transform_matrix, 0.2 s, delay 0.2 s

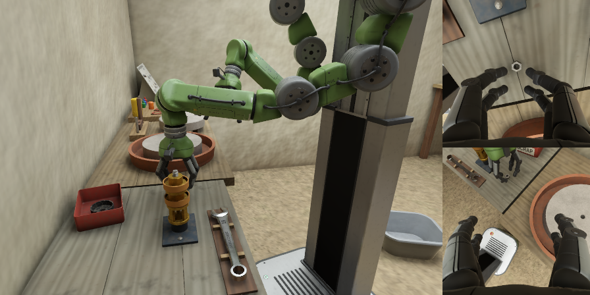R 328 -193 185, 46 35 -82, 50 -86 -9, 126, tips 18 -74 147, 18 74 147, -18 74 147, -18 -74 147. L 520 -30 40, 0 0 -100, 87 -49 0, 30, tips 18 23 147, 18 -23 147, -18 -23 147, -18 23 147. Base. Camera 670 680 425, -35 -87 -36, -93 37 -1
right matrix: 0.739 0.497 0.455 0.328 0.368 -0.863 0.346 -0.193 0.565 -0.088 -0.821 0.185; gripper: 0.126; thumb: 0.018 -0.074 0.147; index: 0.018 0.074 0.147; middle: -0.018 0.074 0.147; ring: -0.018 -0.074 0.147
left matrix: 0.489 0.872 0.001 0.520 0.872 -0.489 0.000 -0.030 0.001 0.001 -1.000 0.040; gripper: 0.030; thumb: 0.018 0.023 0.147; index: 0.018 -0.023 0.147; middle: -0.018 -0.023 0.147; ring: -0.018 0.023 0.147
base: 0.000 0.000 0.000

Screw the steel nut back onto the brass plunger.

right matrix: 0.738 0.497 0.456 0.329 0.368 -0.863 0.346 -0.193 0.566 -0.088 -0.820 0.184
left matrix: 0.462 0.887 -0.001 0.520 0.887 -0.462 0.001 -0.030 0.001 -0.002 -1.000 0.014; gripper: 0.017; thumb: 0.018 0.018 0.147; index: 0.018 -0.017 0.147; middle: -0.018 -0.017 0.147; ring: -0.018 0.017 0.147
